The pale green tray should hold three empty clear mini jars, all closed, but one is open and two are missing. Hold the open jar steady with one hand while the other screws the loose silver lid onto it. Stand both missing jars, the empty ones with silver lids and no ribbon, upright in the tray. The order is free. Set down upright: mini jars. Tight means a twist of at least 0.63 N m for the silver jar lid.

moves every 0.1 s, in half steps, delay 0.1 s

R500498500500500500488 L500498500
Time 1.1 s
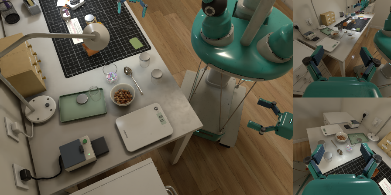C561 R485678455492527404402483504096e526605486 L593676335417518554556510583096e668624356

R505502493503494504500
R513510483510482508500
R523520464518464519500
R533530444525444530500
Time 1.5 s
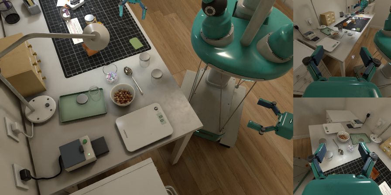C561 R488681451503534406404476488084e525604484 L593676335417518554556510583096e668624356

R542540430529428539500
R545544425528418545500
R542546426524414548500
R535546425519412549500
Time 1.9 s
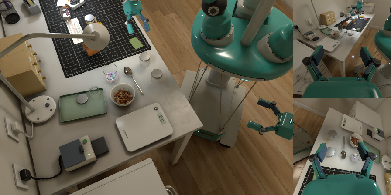C561 R497691435538558428439457433084e523603475 L593676335417518553555510583096e668624356

R529546424514410546500
R521548426510408545500
R511548428505408544500
R503548428503406542500
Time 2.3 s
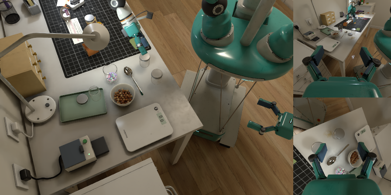C561 R501702419552579466512454412084e519606461 L593676335417518553555510583096e668624356

R497548429500406541500
R491548430498406539500
R482546432497404535500
R472544434497404533500
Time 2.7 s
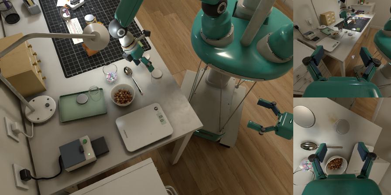C561 R499712404539592499578467447084e515612443 L593676335417518553555510583096e668624356

R461538439497404533500
R449530443499402533500
R435520452498402531500
R423510463500402529500
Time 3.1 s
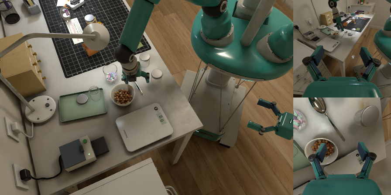C561 R488720391509598517598488516084e515619429 L593676335417518553555509583096e668624356

R417498477502402528500
R414490490502400528500
R414482498504400528500
R413478502506402529500
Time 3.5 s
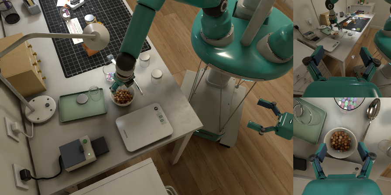C561 R470719386477596513561504579084e516620427 L593676335417518554556509583096e668624356

R415476504506404529500
R419476505508410527500
R429480505507422525500
R442482504507434523500
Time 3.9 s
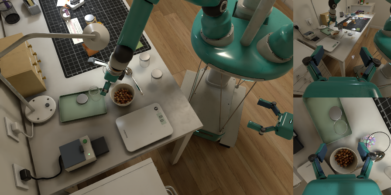C561 R453715386455589495497504600084e514618433 L593676335417518554556509583096e668624356

R458486505504450518500
R472490504502466512500
R482492504502482508500
R491494504501494504500
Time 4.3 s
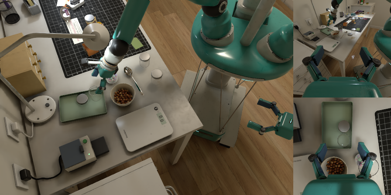C561 R446713386450585484469500595084e513618437 L593676335417518554556509583096e668624356

R498496502
hold
hold
hold
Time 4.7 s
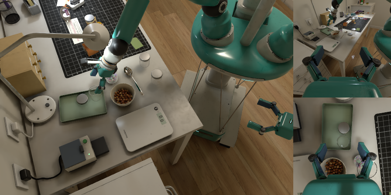C561 R446713386449585484469500595084e513618437 L593676335417518554556509583096e668624356

hold
R500496502
hold
R500496502
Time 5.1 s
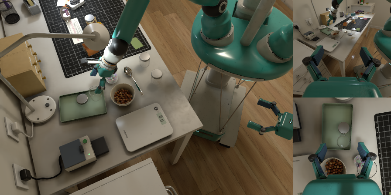C561 R446713386449585484469500595084e513618437 L593676335417518554556509583096e668624356

R500496502
hold
R500500502500500500488
R496510501500502500500
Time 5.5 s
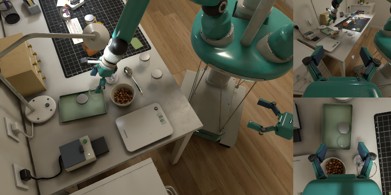C561 R446713386449585484469500595084e513618437 L593676335417518554556509583096e668624356

R494524499500504500500
R489538498500506500500
R487548499500506500500
R485552499500506500500
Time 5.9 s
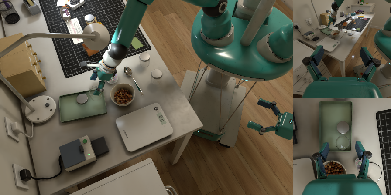C561 R444721386449585486473500596072e510624434 L593676335417518553556509583096e668624356

R485552499500508500500
R487548499498508500500
R489542498498506500500
R492532500500504500500
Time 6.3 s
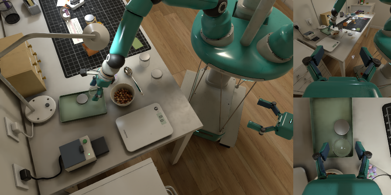C561 R441732385449585488478500598072e506632431 L593676335417518553556509583096e668624356

R494520499
R498508500500502500500
hold
hold
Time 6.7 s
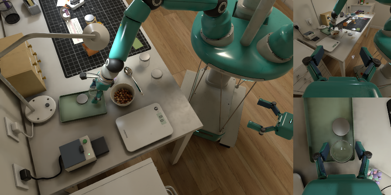C561 R440735385448585489480500598072e505635430 L593676335417518554556509583096e668624356

R500496502500500500460
R500496500500500500460
R500496500500500500460
R500498500500500500460
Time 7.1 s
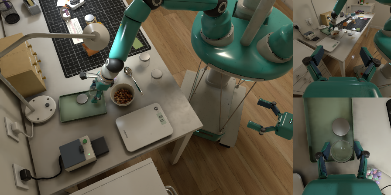C561 R440735385448585489480500598053e505635430 L593676335417518554556509583096e668624356

R500498502500500500460
R500498502500500500490
R500498502500500500490
R500498502500500500490
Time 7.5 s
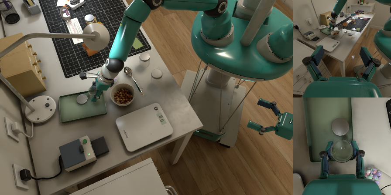C561 R440735385448585489480500598049e505635430 L593676335417518554556509583096e668624356

hold
hold
hold
hold
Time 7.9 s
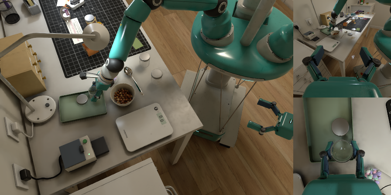C561 R440735385448585489480500598049e505635430 L593676335417518554556509583096e668624356

R500484500
R504466499498498500500
R513442495498492500500
R527426492500484500500
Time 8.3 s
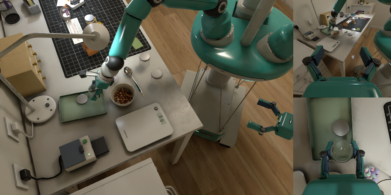C561 R441728385448585487477500597049e507630431 L593676335417518554556509583096e668624356

R550422483500478500500
R569428477500474500500 L498498502
R582434472500472500500 L487504505502500502500
R588440469500470500500 L469512509503498504500
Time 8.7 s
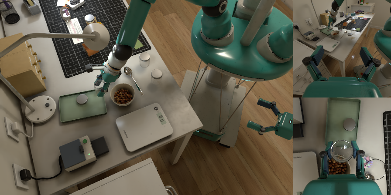C561 R457711379452584477457500590049e515616436 L591677335417516554555509583096e667625355

R589448469500470498500 L446524514506498507500
R593456468500470498500 L425532520510496510500
R597464467500472500500 L409540523510496510500
R599468467500472500500 L403542523511496512500
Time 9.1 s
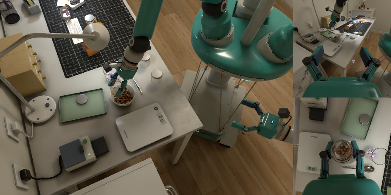C561 R475703373457584468441500580049e524605439 L577684339416508553553507584096e658632352

R599470467500470498500 L403544523513494512500
R601474464500470498500 L401544523513494512500
R601476464500470500500 L401542525511494512500
R601476466500470500500 L401540527511494512500
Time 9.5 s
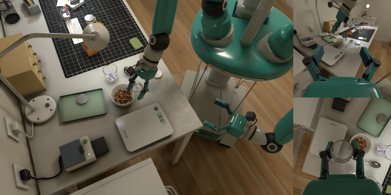C561 R496698365465584460425500566049e531600440 L555694344414496551551504586096e642646351

R597480467500472498500 L406532528513494512500
R589484469500474498500 L411524531510494510500
R576494472500478500500 L419514531508496511500
R561504477500484500500 L427508530508496509500
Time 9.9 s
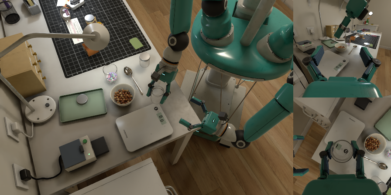C561 R516695358473584454413500550049e537597439 L536700350413485548548501588096e627659355

R543508483500492498500 L435504530
R528508488500496498500 L443500528
R513504495 L456496524
R504500499 L471496516
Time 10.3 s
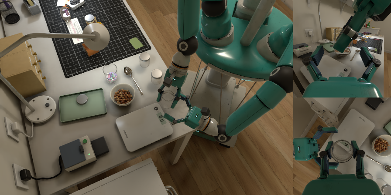C561 R522697355475585453411500546049e538598435 L523701356413483546547500588096e618663360

L486496509
hold
hold
L500498502500500502460
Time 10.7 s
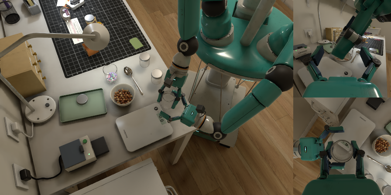C561 R522697355476585453411500546049e538598435 L521701357413483546547500588096e617664361

L500498502500500502460
L500498502500500500460
hold
L502498500500500500460
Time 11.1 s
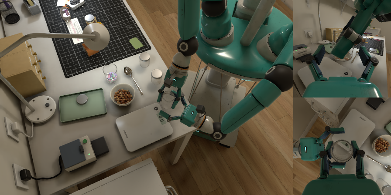C561 R522697355476585453411500546049e538598435 L521701357413482546547500588080e617664361

L502498500500500500460
L500498502500500500460
L500496502500500500460
L498496500500500500490
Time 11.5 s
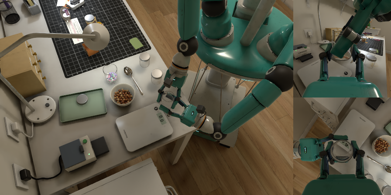C561 R522697355475584452411500546049e538598435 L521701357413482546547500588050e617664361

L500496500500500500490
L500496500500498500490
hold
L498496500
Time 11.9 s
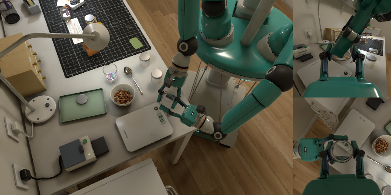C561 R522697355475584452411500546049e538598435 L522701357413482546547500588050e617664361

hold
hold
hold
hold
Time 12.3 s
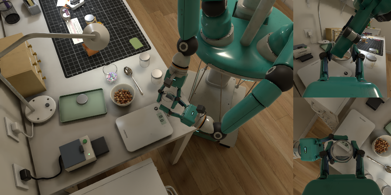C561 R522697355475584452411500546049e538598435 L522701357413482546547500588050e617664361

R502498502500502500521
hold
hold
hold
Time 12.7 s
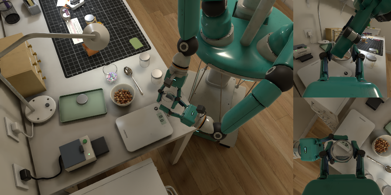C561 R522697355475584453412500547064e538598435 L521701357413482546546500589050e617664361

hold
hold
R501490504
R504474507496498501500
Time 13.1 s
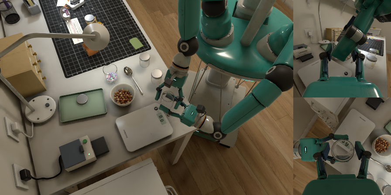C561 R522696356475584453412500547070e538597435 L521701357413482546546500589050e617664361

R504454511491498504500
R504434518487498505500
R489430527484500503500
R462438535482502502500
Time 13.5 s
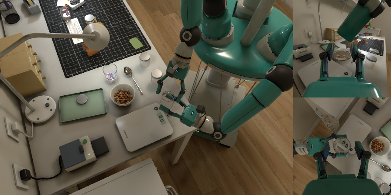C561 R522684359473579445411502546070e541593447 L521701357413482546546500589050e617664361

R435466540486504501500
R416500540491504498500
R406522538495504495500
R403530535497504496500
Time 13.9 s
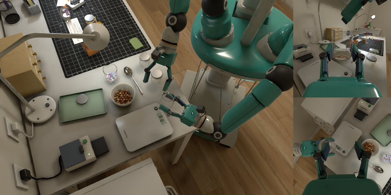C561 R505683367473575440412507548070e538593455 L521701357413482546546500589050e617664361

R405534532499504496500
R404536530499502496500
R404538530499498496500
R406540528499496496500
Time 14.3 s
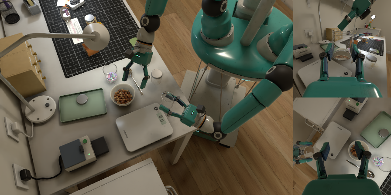C561 R484692374475575439413510548070e529598453 L521701357413482545546500589050e617663361

R407542526500496498500
R406542522500494498500
R406544522500490500500
R406546522502488502500
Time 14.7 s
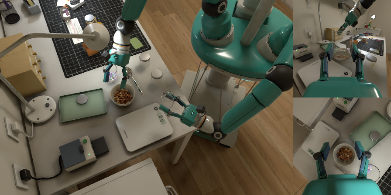C561 R464702379480576437411512543070e516609450 L521701357413482545546500589050e617663361

R408546521503488504500
R408546521503488504500
R410544521503486505500
R412542521506486509500
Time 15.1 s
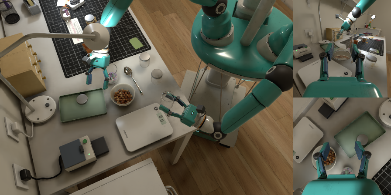C561 R444713384485577438406509534070e504626448 L521701357413482545546500589050e617663361

R422536518506488509500
R435530514504490509500
R451522510504492509500
R465514509504496507500
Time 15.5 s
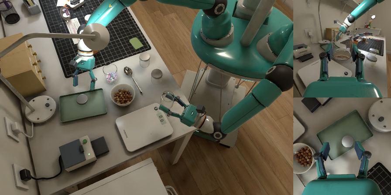C561 R430720387486579440403502526070e497641446 L521701357413482546546500589050e617664361

R478506505
R492500502500500502500
hold
hold
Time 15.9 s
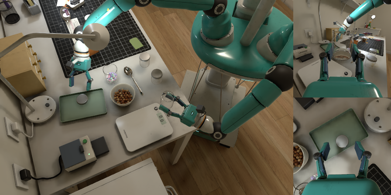C561 R427722388485579440403500525070e497644446 L521701357413482546546500589050e617664361

hold
hold
R499510496500500500494
R498524490500498500500
R497538486
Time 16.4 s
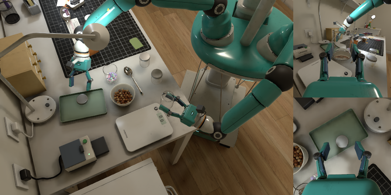C561 R427723387485579440403500525066e496647445 L521701357413482546546500589050e617664361

R497544484500496502500
R496544482
R496542482500496500500
R497534486
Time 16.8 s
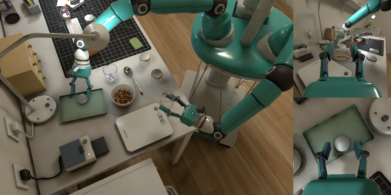C561 R426733383486579440403500523064e495658441 L521701357413482546546500589050e617664361

R498524492
R499510496498500502500
R500500500
hold
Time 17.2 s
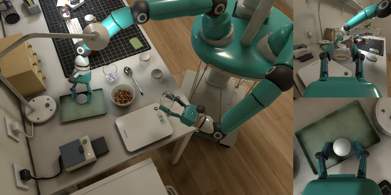C561 R426738381486579440402500521064e495662440 L521701357413482546546500589050e617664361

R500496502500500500460
R500498502500500500460
R500498502500500500460
R500498502500500500460
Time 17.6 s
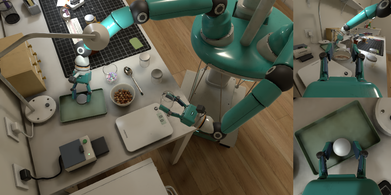C561 R426738381486579440402500521054e495662440 L521701357413482546546500589050e617664361

R502498500500500500490
R502498500500500500490
R500498500500500500490
hold
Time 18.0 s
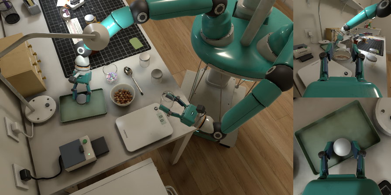C561 R426738381486579440402499521053e495662440 L521701357413482546546500589050e617664361

R500498502
hold
hold
hold
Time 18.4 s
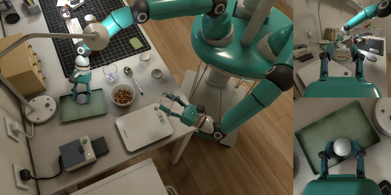C561 R426738381486579440402499522053e495662440 L521701357413482546546500589050e617664361

hold
R500482500
R502462500
R508438498496506499500
R520424496493512497500
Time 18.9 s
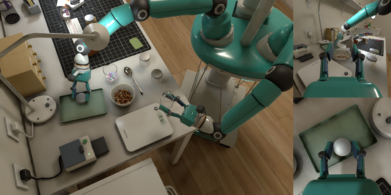C561 R426731381485578439403500523053e495655441 L521701357413482546546500589050e617664361

R541418491491516494500
R564424484490518492500
R582432481492518489500
R592442481494518489500
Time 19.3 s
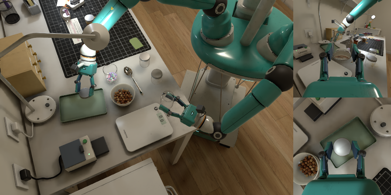C561 R441713377481574436408508537053e502631444 L521701357413482546546500589050e617664361

R596446480496518491500
R595448478499518494500
R595446478501518496500
R596448480502516498500
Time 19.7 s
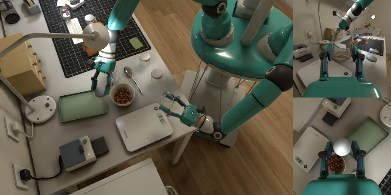C561 R459704373475575438413511549053e514613446 L521701357413482546546500589050e617664361

R594448480500514500500
R590450481500512500500
R568462486502508500500
R543476491500506500500
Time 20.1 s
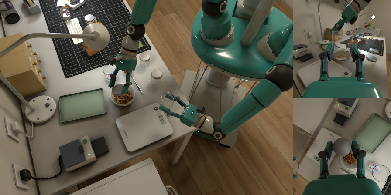C561 R477694369469575441418511557053e525602448 L521701357413482546546500589050e617664361

R529482494500504500500
R527482494
R529480494502502502500
R529482494
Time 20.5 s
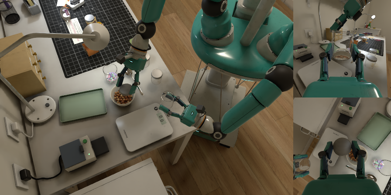C561 R484690368467575442420510559053e529599448 L521701357413482546546500589050e617664361

R545472490502504502500
R572458483502506502500
R590446479503506504500
R596446480503506505500
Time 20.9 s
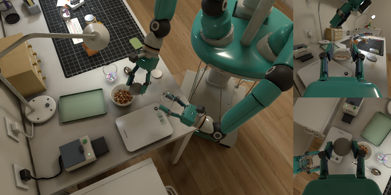C561 R498682364463575445422507562053e536594450 L521701357413482546546500589050e617664361

R594458478503504504500
R589474477506500501500
R579494477510498500500
R565514478512498499500
